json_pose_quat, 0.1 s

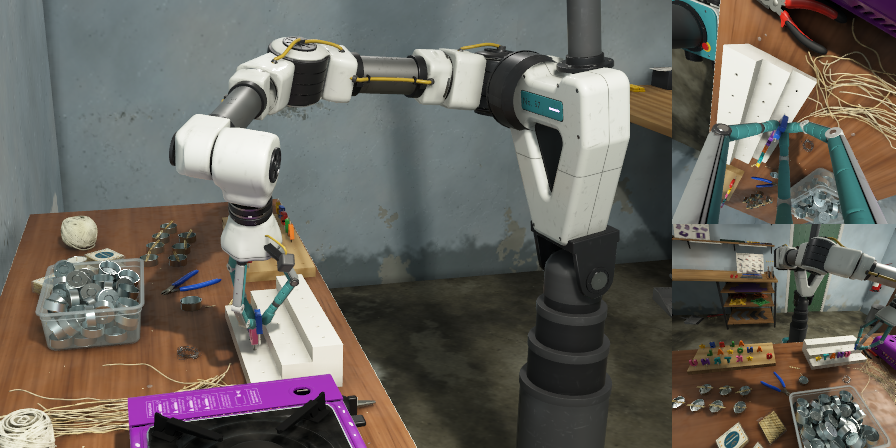R 586 12 94, -9 -34 -94, 98 -19 -2, 4, tips 0 -15 199, 4 3 199, -5 3 199. Base. Camera 894 1190 647, -33 -89 -31, -94 35 0
{"arm": {"position": [0.586, 0.012, 0.094], "rotation": [0.104, 0.758, 0.628, -0.144], "gripper": 0.004, "thumb": [0.000, -0.015, 0.199], "index": [0.004, 0.003, 0.199], "middle": [-0.005, 0.003, 0.199]}, "base": [0.000, 0.000, 0.000]}

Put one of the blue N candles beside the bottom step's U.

{"arm": {"position": [0.586, 0.014, 0.080], "rotation": [0.107, 0.733, 0.657, -0.140], "gripper": 0.003, "thumb": [0.000, -0.005, 0.196], "index": [-0.008, -0.005, 0.193], "middle": [0.008, -0.005, 0.193]}}
